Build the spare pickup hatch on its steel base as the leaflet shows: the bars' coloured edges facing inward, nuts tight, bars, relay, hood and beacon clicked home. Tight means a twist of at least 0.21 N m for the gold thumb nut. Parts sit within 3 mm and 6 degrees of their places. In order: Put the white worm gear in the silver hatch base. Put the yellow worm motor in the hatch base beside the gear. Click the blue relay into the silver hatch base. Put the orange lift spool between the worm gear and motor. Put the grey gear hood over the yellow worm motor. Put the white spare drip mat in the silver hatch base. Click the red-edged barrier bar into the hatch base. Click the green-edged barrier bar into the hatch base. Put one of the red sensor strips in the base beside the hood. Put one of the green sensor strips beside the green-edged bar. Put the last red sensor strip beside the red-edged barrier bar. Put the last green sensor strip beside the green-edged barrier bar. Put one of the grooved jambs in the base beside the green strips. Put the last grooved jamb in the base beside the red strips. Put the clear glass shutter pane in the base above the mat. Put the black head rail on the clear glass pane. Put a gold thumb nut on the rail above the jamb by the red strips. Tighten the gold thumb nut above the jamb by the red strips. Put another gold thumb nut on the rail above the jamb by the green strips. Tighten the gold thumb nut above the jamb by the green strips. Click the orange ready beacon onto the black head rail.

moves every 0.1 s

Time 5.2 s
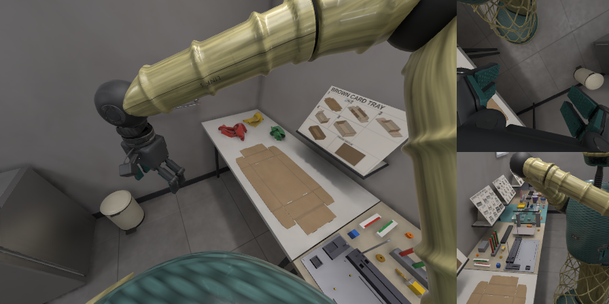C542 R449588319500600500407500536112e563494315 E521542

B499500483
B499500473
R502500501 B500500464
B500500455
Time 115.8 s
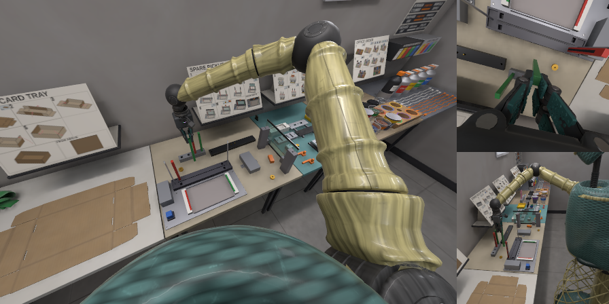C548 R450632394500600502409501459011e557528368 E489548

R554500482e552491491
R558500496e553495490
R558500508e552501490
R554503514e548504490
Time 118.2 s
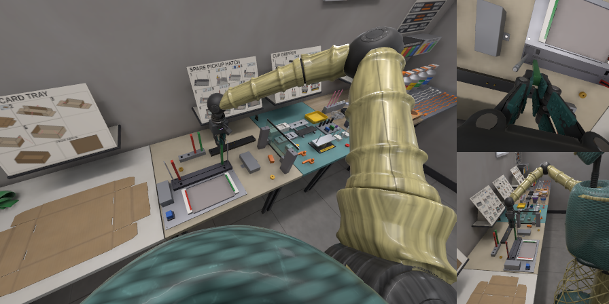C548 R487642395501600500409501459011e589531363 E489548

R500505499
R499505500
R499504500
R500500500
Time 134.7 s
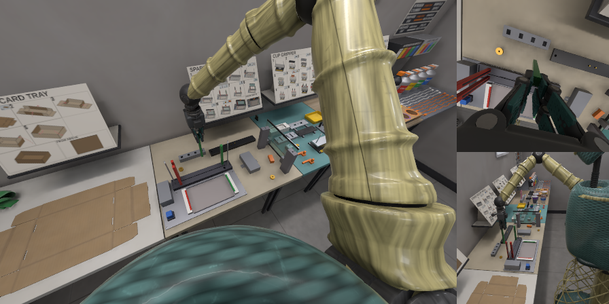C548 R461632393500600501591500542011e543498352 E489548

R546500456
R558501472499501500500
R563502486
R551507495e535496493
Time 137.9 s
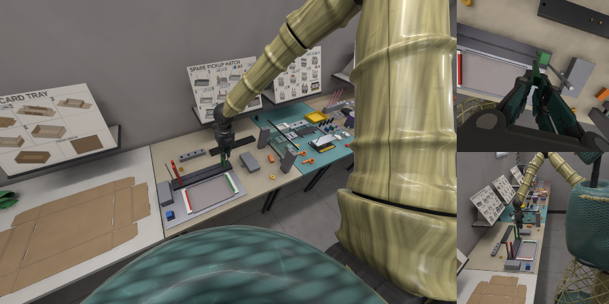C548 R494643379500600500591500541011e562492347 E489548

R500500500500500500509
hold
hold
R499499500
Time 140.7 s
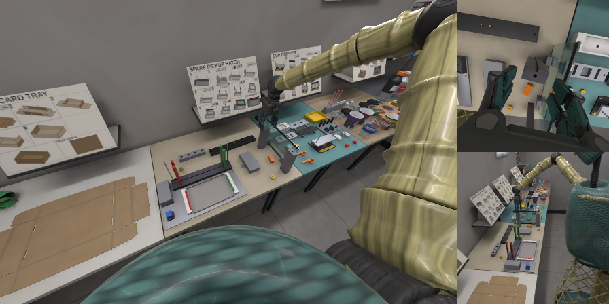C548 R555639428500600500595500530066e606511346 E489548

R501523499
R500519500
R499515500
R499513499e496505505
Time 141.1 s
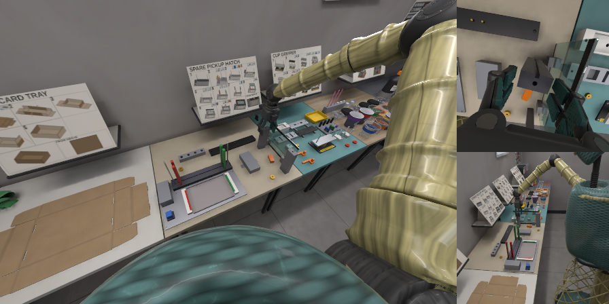C548 R555648428500600499595500530066e605516349 E489548

R499507499e497502503
R499502500e500501501
Re501500500
R500499500500500500472
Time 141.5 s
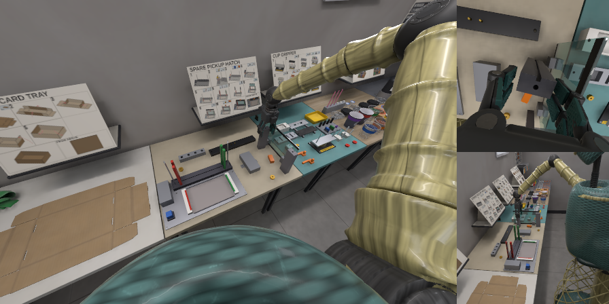C548 R555651428500600500595500530066e605517350 E489548

hold
hold
hold
R500499499
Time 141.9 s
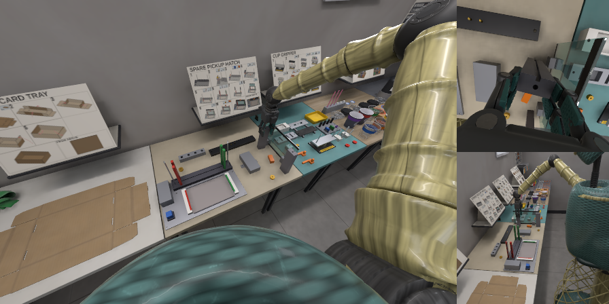C548 R555651428500600500595500530049e605516350 E489548

R500492499
R499485500
R499481500
R499482499
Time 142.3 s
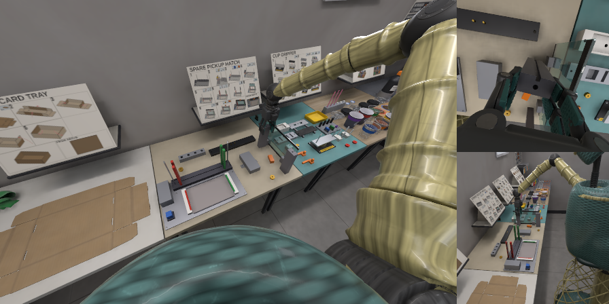C548 R555646428500600500595500530049e606514348 E489548

R499489499
hold
hold
R499483499500494500500
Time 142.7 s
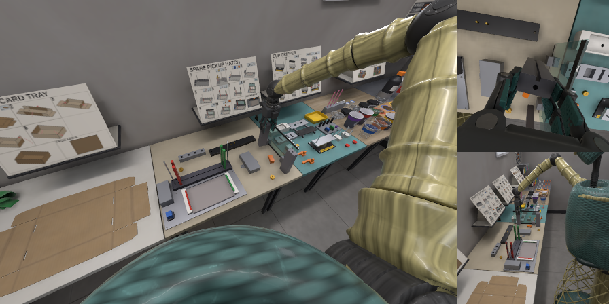C548 R555643428500600500595500530049e606513347 E489548

R497465498501488500500e508487487
R493450495501481500500e510482482
R488443491500474500500e512483480
R482442488500470500500e511484481
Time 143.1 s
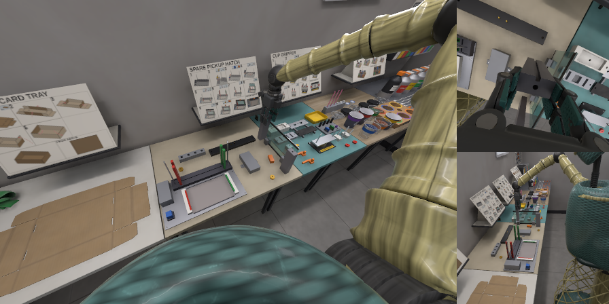C548 R553623426500600501583500556049e611506340 E489548

R475445484500467500500e508485484
R468452479499465500500e503487488
R462458475499464500500
R456465471500463500500
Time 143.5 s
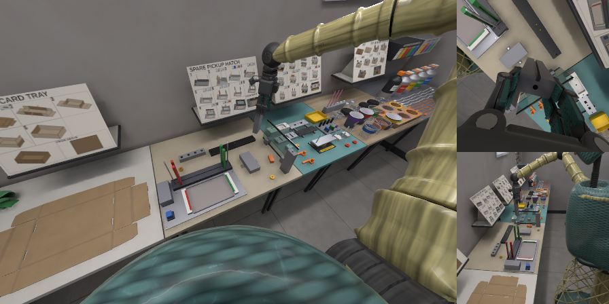C548 R541604419500600500550500587049e613500334 E489548

R453472469500463500500
R451479467500464500500
R449484467500466500500
R448490466499469500500e480493507
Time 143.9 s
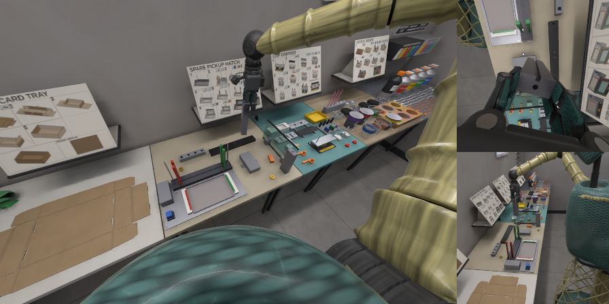C548 R518592404500600501491499600049e609497334 E489548

R449494467499473500500e477493508
R459498473500480501500e481496508
R471500480500487501500
R485501489499494501500
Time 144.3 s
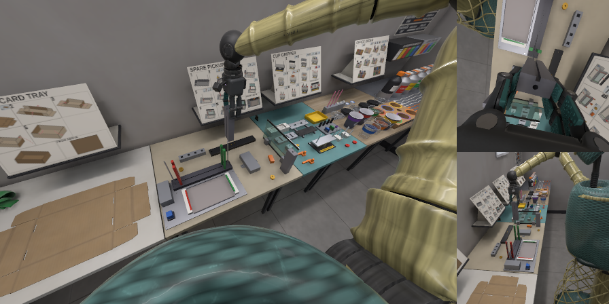C548 R501591392500600501460499592049e601494337 E489548

hold
hold
R500499500500500500500
hold
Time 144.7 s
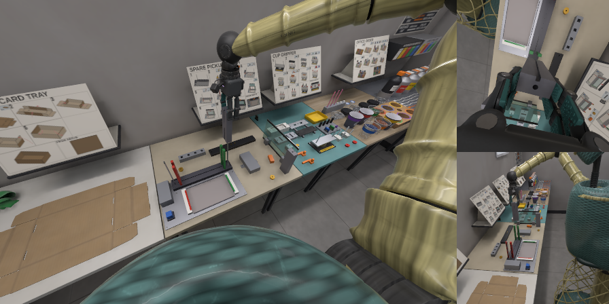C548 R500591391500600500459500591049e600495337 E489548

R499500499
R499502499
R499503499
R500502499
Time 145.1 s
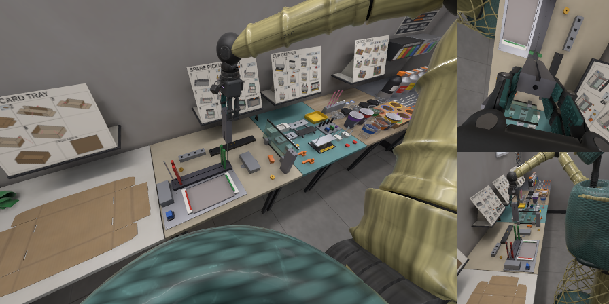C548 R500592391500600500459500591049e599495338 E489548

R500502499
R500503499
R499504500
R499504500
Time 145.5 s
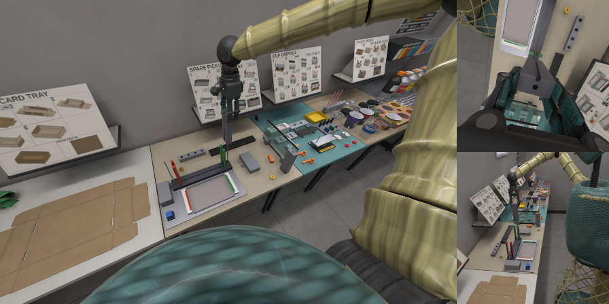C548 R500594391500600500459500591049e599495338 E489548

R500504500
R500503499
R500503499
R499503500
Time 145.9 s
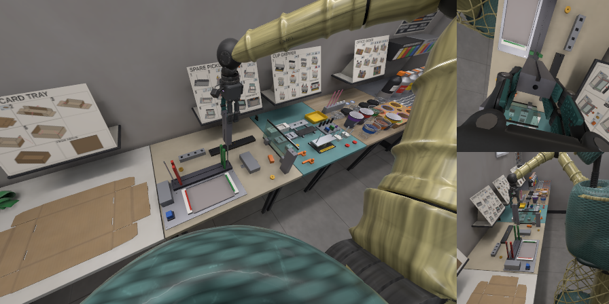C548 R500596391500600500459500591049e599496339 E489548

R499502500
hold
hold
hold
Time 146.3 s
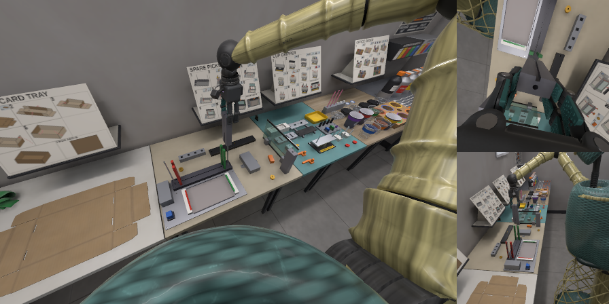C548 R500597391500600500459500591049e599496339 E489548

hold
R500504500
R500509500
R499518500
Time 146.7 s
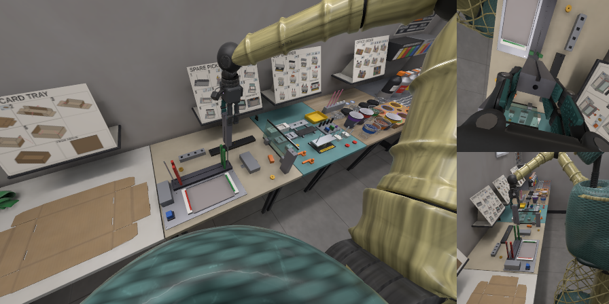C548 R500599391500600500459500591049e599497340 E489548

R499525499
R499529499
R500530499
R500529499
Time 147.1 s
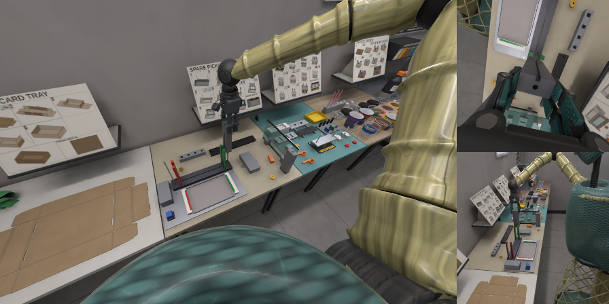C548 R500611391500600500459500591049e597501344 E489548

R500530499
R499529500
R499530500e492510510
R500530499e492510510
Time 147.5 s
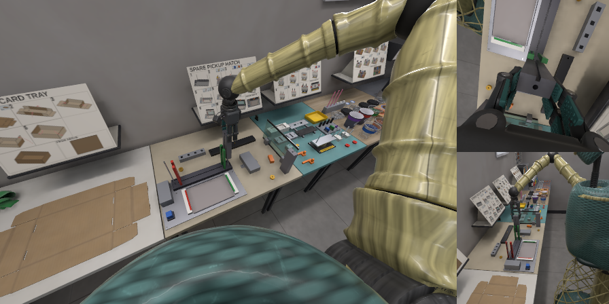C548 R499625391500600500459500591049e593506349 E489548

R500529499e493512510
R499529499e492512510
R499529499e492512510
R499522499
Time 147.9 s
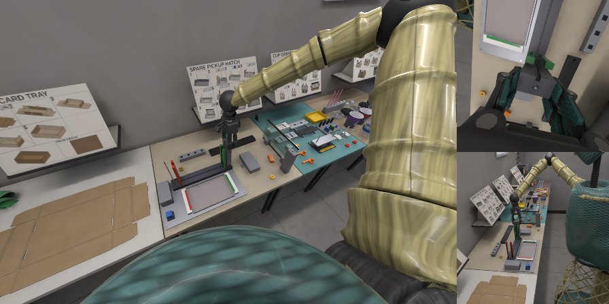C548 R499638391500600500459500591049e590511354 E489548

R499515499
R499510499
R499508499
hold
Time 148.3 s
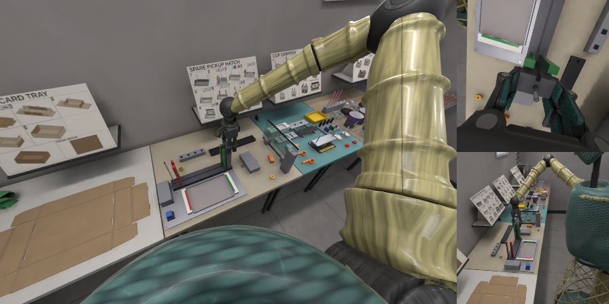C548 R500644391500600500459500591049e588514356 E489548

hold
hold
R500499499
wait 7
R500500499500500500510
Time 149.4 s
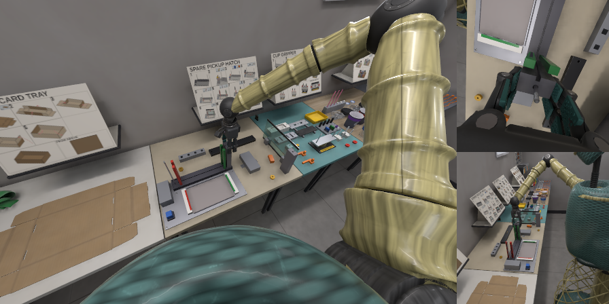C548 R500644391500600500459500591049e589514356 E489548

R500500499500500500508
hold
hold
R499496500
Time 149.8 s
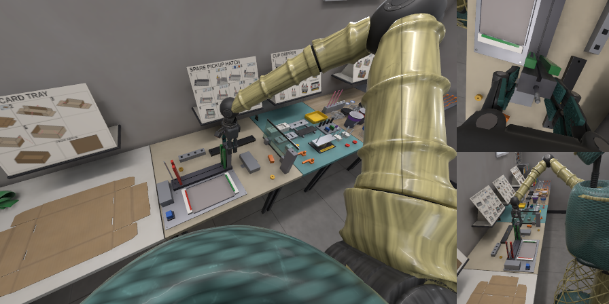C548 R500644391500600500459500591058e589514356 E489548

R499486500
R503476502
R518473508500499500500
R535476514500498500500
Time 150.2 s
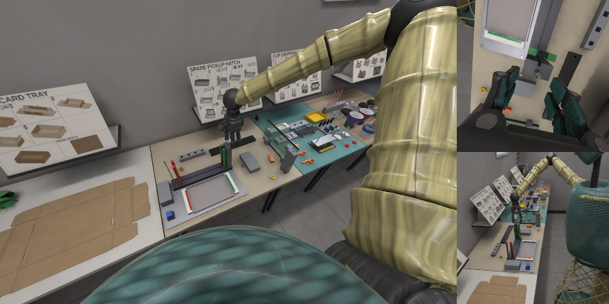C548 R505634393500600500458500591058e595511352 E489548

R550486519500497500500
R558495521500497500508
R561500516500497500500
R563499510500496499500e546510475
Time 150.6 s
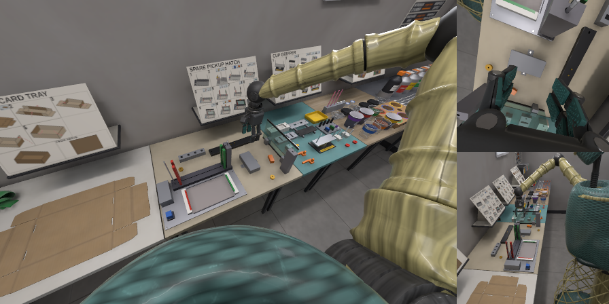C548 R531632401499600500453499588066e615515343 E489548

R564499500500496499500e547509470
R564499490500497499500
R561500481500497499500
R559501474500496499500
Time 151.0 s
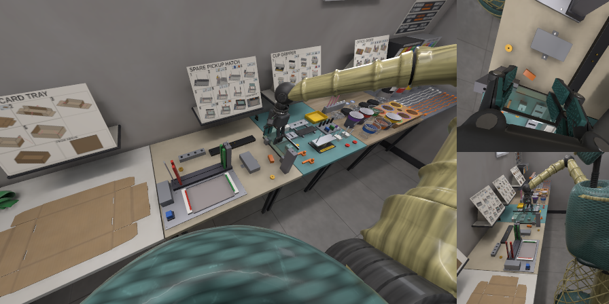C548 R558632395499600500449499586066e638521327 E489548

R556502468500497499500
R550505467499497499500
R536511473
R522515483
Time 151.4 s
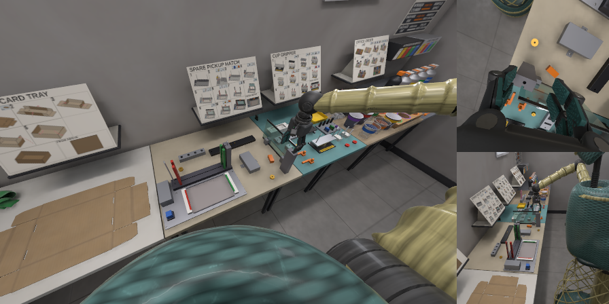C548 R577636383498600500446499584066e658532308 E489548

R510510492
R501503498500499499500
hold
R499499499
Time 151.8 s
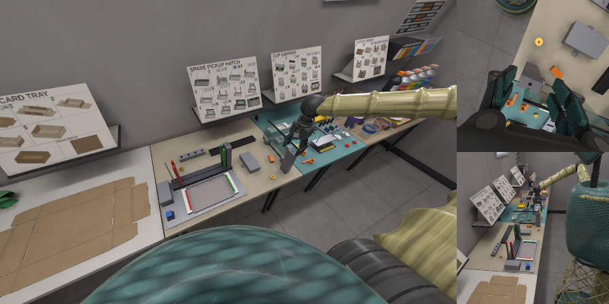C548 R579637382499600500445499583066e661535305 E489548

hold
hold
R499506499500505499500
R497514497499512499500
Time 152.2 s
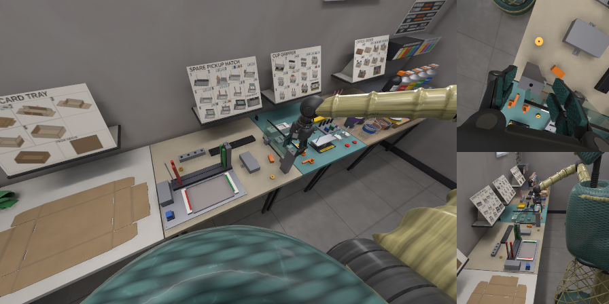C548 R579638382500600500447500585066e660535306 E489548

R497520497499511500500
R499521499500505500500
R500519500
R499517500
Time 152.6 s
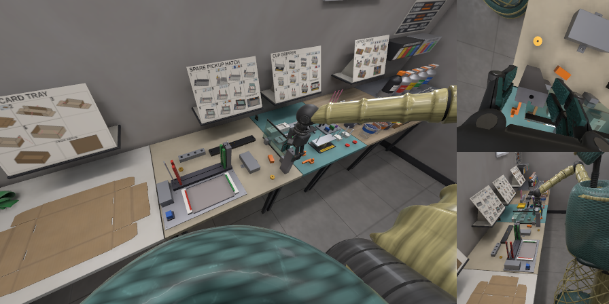C548 R579647381500600499456501590066e658535310 E489548

R499511500
R499504499
R499500499
R499499499500500500472
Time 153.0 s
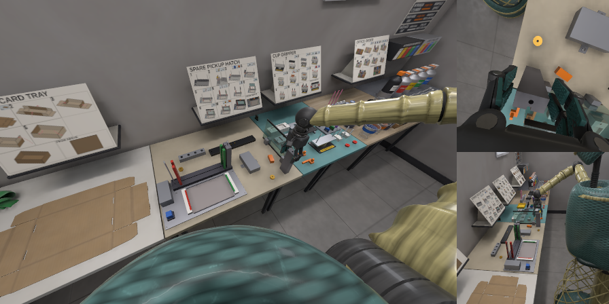C548 R579651381500600499456501590066e657536311 E489548

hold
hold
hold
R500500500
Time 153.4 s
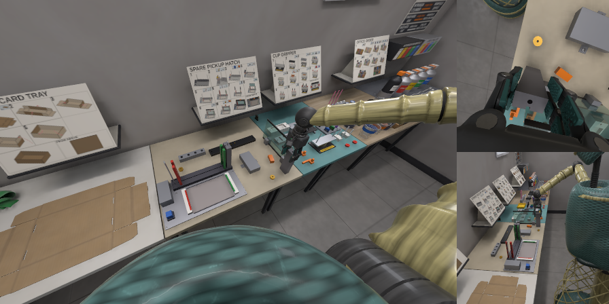C548 R579650381500600499456501590049e657536311 E489548

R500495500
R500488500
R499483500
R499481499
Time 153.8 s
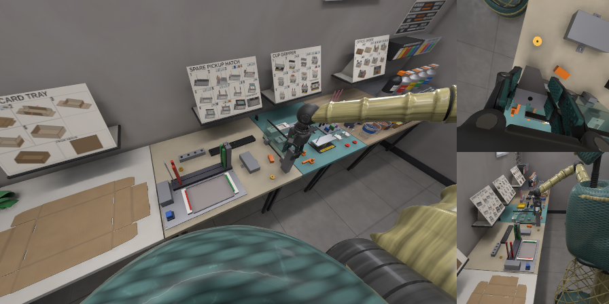C548 R579645381500600499456501590051e658535309 E489548

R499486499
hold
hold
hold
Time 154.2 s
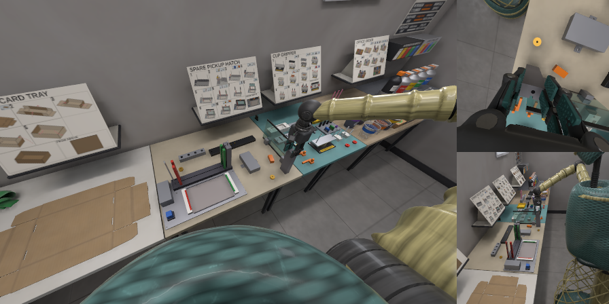C548 R579642381500600499456501590038e659534308 E489548

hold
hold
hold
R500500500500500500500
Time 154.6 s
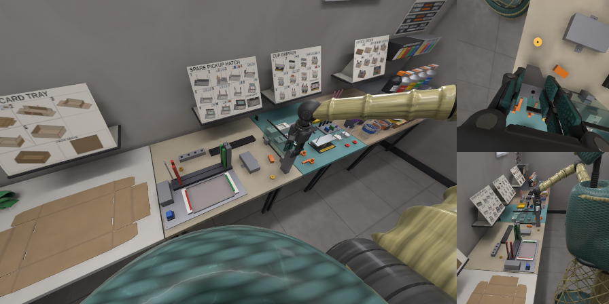C548 R579642381501600499456501590038e659534308 E489548

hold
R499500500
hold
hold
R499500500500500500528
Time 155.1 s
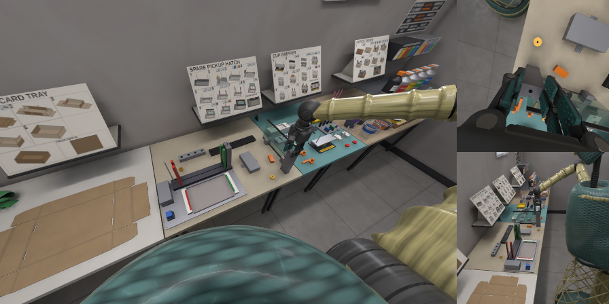C548 R579642381500600499456501590038e659534308 E489548

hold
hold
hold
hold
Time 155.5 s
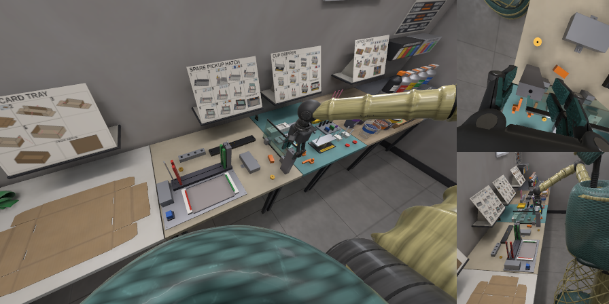C548 R578643381500600499456501590066e658534308 E489548

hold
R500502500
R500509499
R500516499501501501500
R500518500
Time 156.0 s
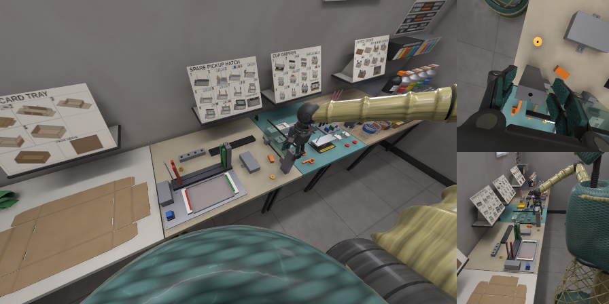C548 R579646381500600499457501590066e658535309 E489548

R500515500
R500508499
R499502499
hold
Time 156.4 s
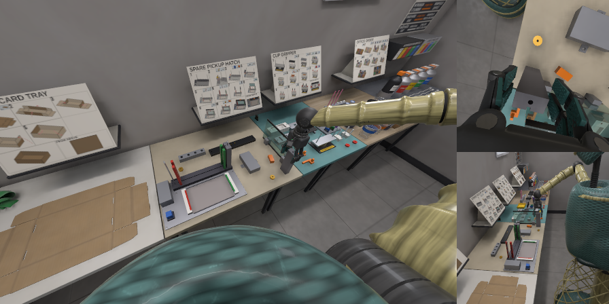C548 R579651381500600500457500590066e658536310 E489548

R499499499500500500472
hold
hold
R500500500
